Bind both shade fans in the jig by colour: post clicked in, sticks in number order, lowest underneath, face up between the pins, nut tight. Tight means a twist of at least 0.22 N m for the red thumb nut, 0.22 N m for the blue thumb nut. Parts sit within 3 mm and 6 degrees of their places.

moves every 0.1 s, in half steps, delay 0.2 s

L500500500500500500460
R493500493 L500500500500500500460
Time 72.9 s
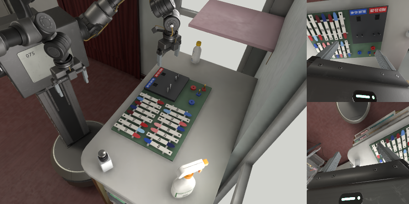C550 R416669412500600500574500567110e378585363 L519673466500600500574500567110e493588521

R484500481 L500500500500500500460
R467500460 L498498498500500500460
R446500435 L498498498500500500460
R433500420 L498498498500500500460
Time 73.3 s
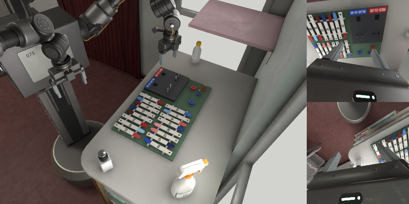C550 R412669408500600500574500567110e374585359 L520674466499600500574500567068e493588521

R428500416 L498498498500500500466
R428500416e396496449
R433500421e391488463
R444498436e411498471 L500500502
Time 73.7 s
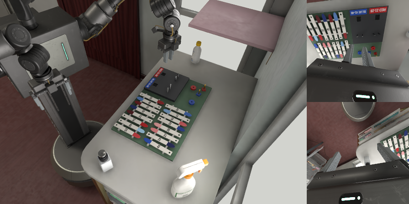C550 R398669390500600500574499567110e355587345 L519673466499600500574500567020e493589521

R463498456e445506478
R481500475
hold
hold
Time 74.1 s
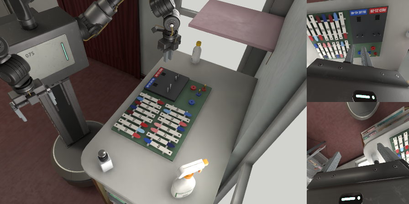C550 R389669380500600500574499567110e340587340 L519673466499600500574500567020e493588521

hold
hold
hold
hold
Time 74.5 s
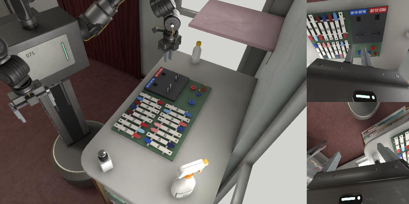C550 R389669380500600500574500567110e341587340 L519673466499600500574500567020e493588521

L498498498
hold
hold
L500500500
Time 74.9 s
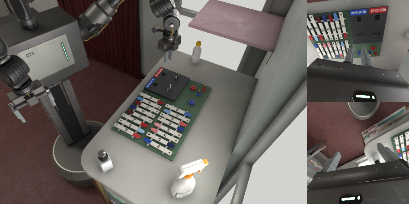C550 R389669380500600500574500567110e341587340 L519673466499600500574500567020e493588521

hold
R500498500
R500490500e498490500 L500492500e500492500
R500478500e500478500 L500478500e500478500
R498464500e500464500 L500462500e500464500
R498454500e498456500 L498452500e498454500
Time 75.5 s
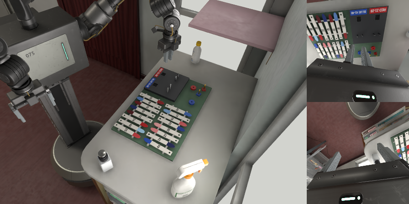C550 R389667380500600500574500567110e340585341 L519672466499600500574500567020e493586521

R500446500e496452503 L498446500e496450501
R500448500e496454503 L498448500e496452501
R498456500e498458500 L500456500e500458500
R500460500e500460500 L500460500e502460500
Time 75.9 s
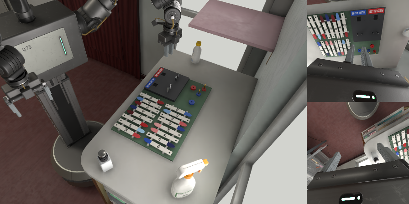C550 R389657380500600500574500567110e340575341 L519661466500600500574500567020e493576521

R500462500e502460500 L500462500e502460500
R500460500e502458500 L500460500e500458500
R500458500e500458500 L500458500e500458500
R500458500e500458500 L498458500e500458500
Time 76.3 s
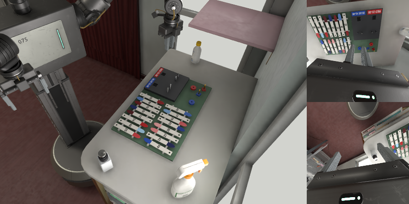C550 R389648380500600500574500567110e340566341 L519652466499600500574500567020e493567521

R500460500e500458500 L498460500e500458500
R500468500e504462497 L500468500e504464501
R500480500e505474495 L500480500e506474501
hold
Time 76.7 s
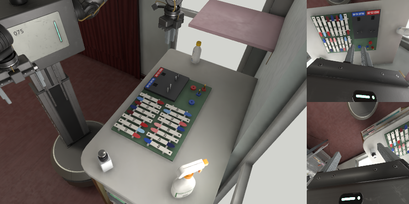C550 R389639380500600500574500567110e340557341 L519643466500600500574500567020e493558521

hold
hold
hold
R498498500
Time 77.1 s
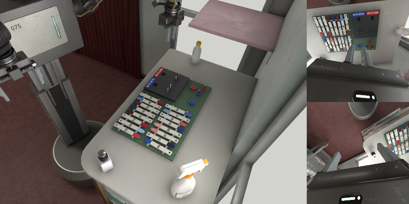C550 R389638380500600500574500567110e341556340 L519642466499600500574500567020e493557521

B503500504
B513500517
L502500500 B525501535
L510504498 B533501547
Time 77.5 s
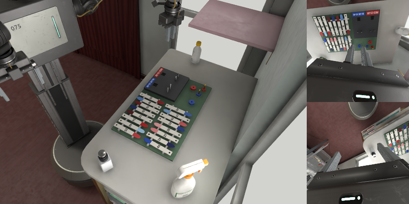C550 R390637380500600500573500568110e344556339 L519642467500600500573500568020e494557522

B533501545
R512502499 B524501532
B510500516
R480494507 L482492505
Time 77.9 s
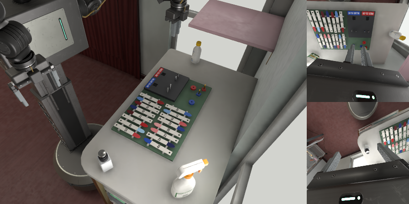C550 R412638374500600500565500576110e370556329 L530643477499600500564501576020e495557529

hold
hold
L500498498
hold
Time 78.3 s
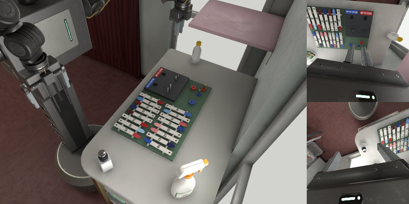C550 R411637375500600500563500577110e370555329 L528642479500600500563500578020e495557530

hold
hold
R492498504
L488494503500500498500
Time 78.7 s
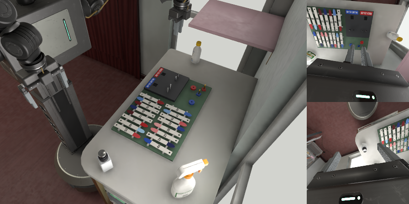C550 R414638374500600500563500577110e370556328 L530643478499600500563501577020e495557530

hold
L504502502
L510502507
L513500517498502500500
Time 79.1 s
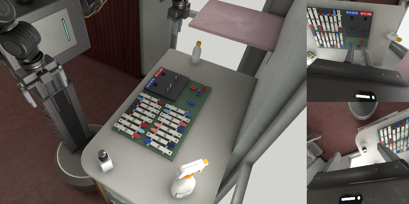C550 R412637375500600500563500577110e371556329 L528642479500600500563500577020e495557530

L509498530496502498500
L508498538496502496500e487504531
L510498546496504496500e484504535
L515500551496506496500e482508543
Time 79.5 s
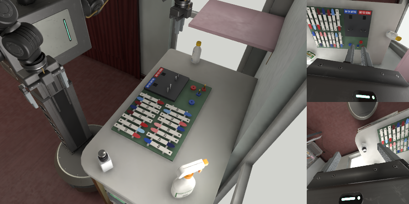C550 R413638374500600500563500577110e371556328 L531642483500600498564501577020e494558535

L517506557496506496500e480516549
L517512565494506496500e479522555
L513518567494508496500e479528557
L507524570492512496500e479532559
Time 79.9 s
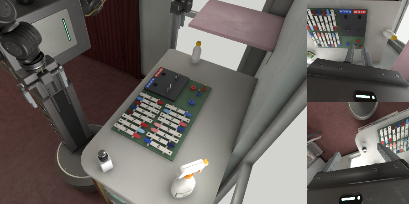C550 R412638374500600500563500577110e370556329 L534643495503600494567502574020e489562546

L503532570492514498500
L501542564492516498500
L497552556490520498500
L494562548490522498500
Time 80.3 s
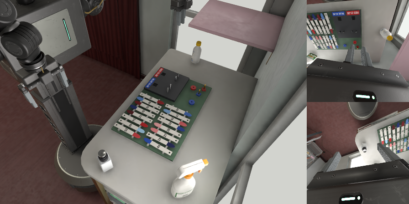C550 R412637375500600500563500577110e371556328 L535649510504599487574506567020e485571559

L490570539490526500500
L487576527490530500500e496570536
L485582511488536499500e502582532
L484586495488540499500e507586524
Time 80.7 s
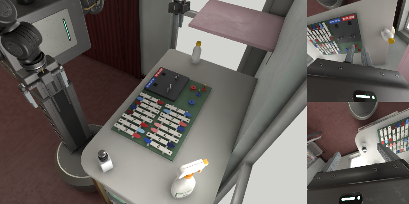C550 R413637375500600500563500577110e371556328 L534663519501598479585511552020e483585569

L481586479488544499500e515584511
L482586465490548496500e522582501
L482580453490550495500e528578491
L483574443490554493500e535572480
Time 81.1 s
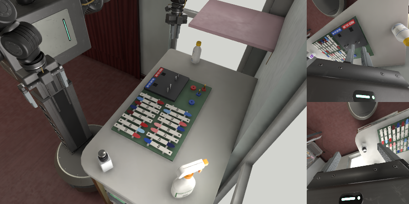C550 R412637375500600500563500577110e370556329 L530681517494595470596513523020e486603572

R498500498 L485566437490558493500
L485560431492560490500
L489552430493562488500e544548456
L493540432495562486500e546528450
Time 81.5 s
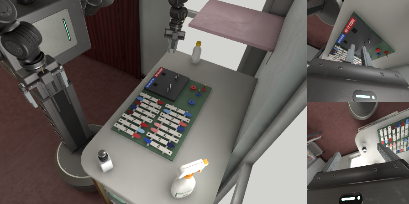C550 R412637374500600500563500577110e370556328 L527697505486593467598508481020e494618566

L499530434497562484500e547514444
L501524440499562482500e545508442
L505516448501560482500e539502444
L510508455501558482500e539492444
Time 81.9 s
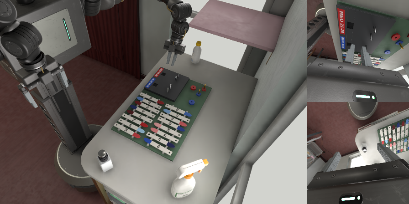C550 R412637374500600500563500577110e370556328 L526705490481594472579498439020e504622554

L514502461503556482500e533484446
L518496467505554482500e531478446
L521492475507548482500e530472450
L525488481509544484500e524470453
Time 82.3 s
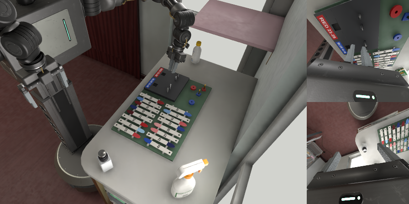C550 R412637374500600500563500577110e370556329 L528707481483597481545490411020e511619542

Re502500500 L525486487509540484500e520468457
L526484493509536486500e514472465
L526482495507532488500e510470467
L522486499507526490500e509470472
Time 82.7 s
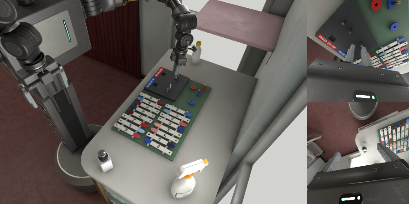C550 R412637374500600500563500577110e370555328 L534704477491599491513493401020e515613533

L520484499507522490500
L516486499506518492500
L512490499506512494500
L508492500504506496500e502490492
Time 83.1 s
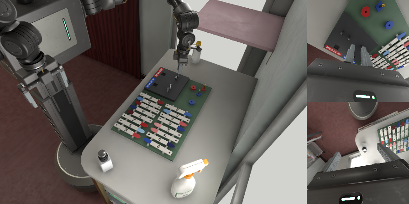C550 R412637374500600500563500577110e371555328 L539701477498600498493498400020e517608528

Le500488496
L500498500500502500500
hold
hold
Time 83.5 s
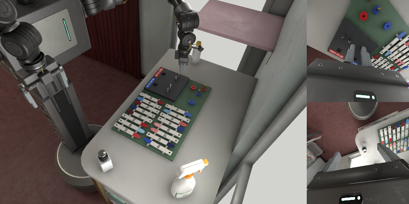C550 R412637374500600500563500577110e370556329 L540700477500600500489500401020e517606527

hold
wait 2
L500502502
hold
hold
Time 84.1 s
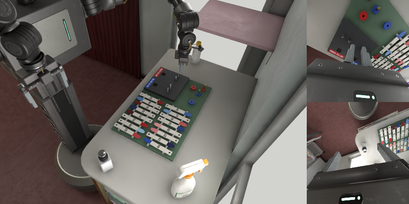C550 R412637374500600500563500577110e370556329 L540700477500600500489500401020e517606527

L504500500
L516500497
L532500494
L562502489
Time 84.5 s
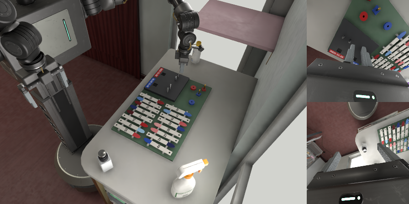C550 R412637374500600500563500577110e370556329 L542700477500600500489500401020e517606526

L589508484
L609528483500498500500
L615550482
L603568483
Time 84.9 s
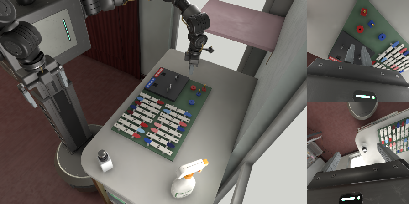C550 R412637374500600500563500577110e370556329 L559703474499600500489500401020e520609514

L581580486
L550566492
L522542497
L508520500
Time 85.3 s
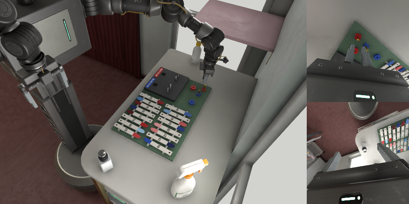C550 R413637374500600500563500577110e370556329 L577717471499600500489500401020e521624489

L500508502
hold
hold
L502508502
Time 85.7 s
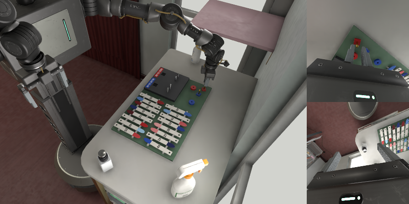C550 R412637374500600500563500577110e370556329 L577720471500600500489500401020e520627487

L500518504500502500500e495524488
L498532504e491536482
L500538502e491536480
L500534500
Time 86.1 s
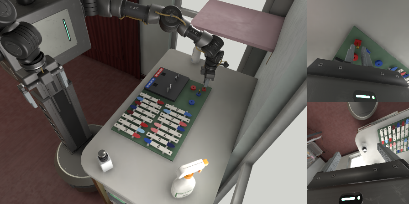C550 R412637374500600500563500577110e370556328 L578723472500600500488500401020e519631485

L500524500
hold
hold
hold
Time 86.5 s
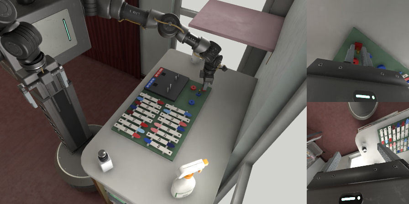C550 R412637374500600500563500577110e370556328 L578729472500600500488500401020e518636482

hold
L500500500500500500480
hold
hold
hold
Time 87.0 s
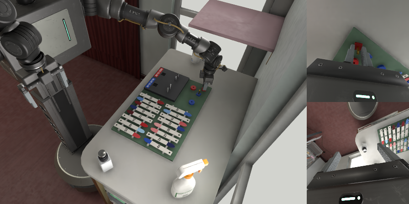C550 R412637374500600500563500577110e370556328 L578729472500600500488500401016e518636482

L498498500
L498486502
L494472504500502500500
L477452513500506500500
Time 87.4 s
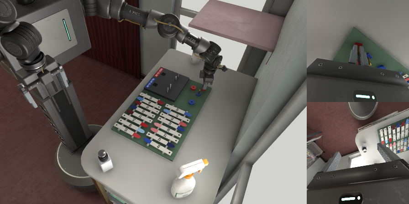C550 R412637374500600500563500577110e370556328 L577728472500600500488500401005e518635483

L457434522500512500500e518430617
L434438533500516500500e505446638
L412454542500518502500
L396472551500518502500
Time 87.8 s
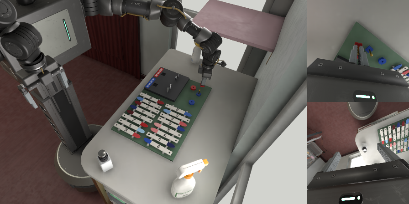C550 R413637374500600500563500577110e370556328 L571718475501600500483500402005e521622506

L385490556498518502500
L375500558500520502500
L373502560500522502500
L379502560500522502500
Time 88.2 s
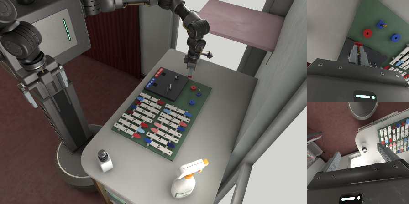C550 R412637374500600500563500577110e370556328 L549713486501600500469500405005e515618533

L389504554500520502500
L410518543500516502500
L439538529500512502500
L467548516500508502500
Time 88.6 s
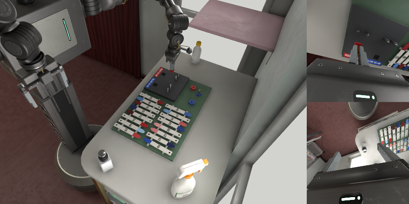C550 R412637375500600500563500577110e370556328 L524713497501600500455501411005e506619550

L488542505500504502500
L498528500
hold
hold
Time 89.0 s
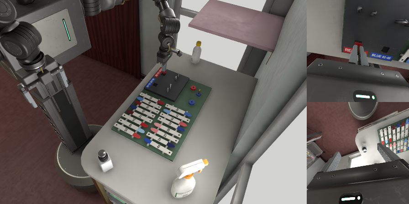C550 R412637374500600500563500577110e370556328 L518722500500600500450500413005e506622551

hold
hold
L500504502
L500508502
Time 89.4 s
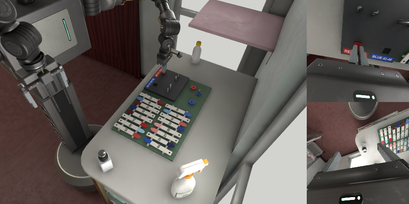C550 R412637374500600500563500577110e370556328 L518723500500600500450500413005e506622551

L500508502
L500506500500498500500
L498506500
L498508500
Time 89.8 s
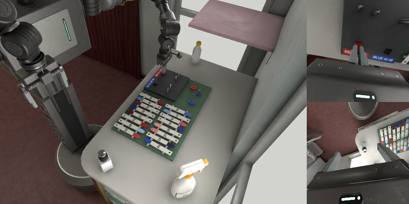C550 R412637374500600500563500577110e370556328 L518724501500600500451500413005e506623551

L500510500
L500510500
L500506500
hold
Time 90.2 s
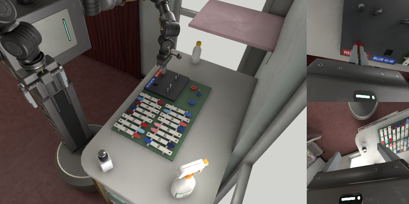C550 R412637374500600500563500577110e370556328 L518726501500600500451500413005e506623550

hold
L500508500
L500514500
L500522500
L500528500
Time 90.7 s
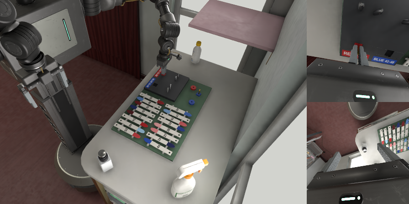C550 R412637374500600500563500577110e370556328 L518727501500600500451500413005e506624550

hold
hold
hold
L500518500
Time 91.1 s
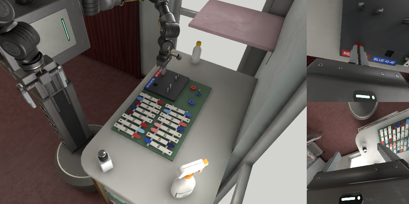C550 R411637374500600500563500577110e371556328 L518727501500600500451500413005e506624549

L500510500
L500502500
L500498500
L500496500
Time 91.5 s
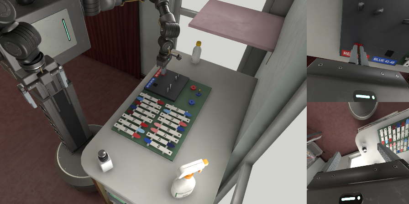C550 R412637374500600500563500577110e370556328 L518727501500600500451500413005e506624550

hold
hold
L500496500500500500515
hold
hold
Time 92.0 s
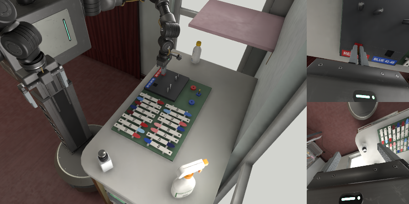C550 R412637374500600500563500577110e370556328 L518727501500600500451500413011e506624550

hold
L500494500
L500484500
L500470500
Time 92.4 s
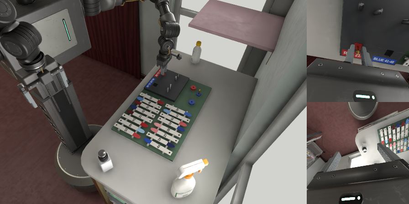C550 R412637374500600500563500577110e370556328 L518726501500600500451500413020e506623550

L502458500
L512460491500502500500
L525474477500504500500e515488479
L548490462500506500500e528492457
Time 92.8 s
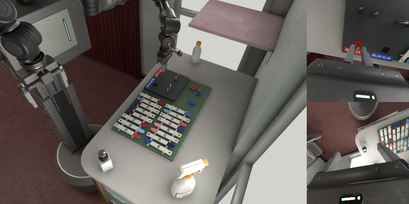C550 R412637374500600500563500577110e370556328 L519718500500600500451500413020e505621552

L569498445500508500500
L585500432502508500500
L594500425502508500500
L598500421500506500500
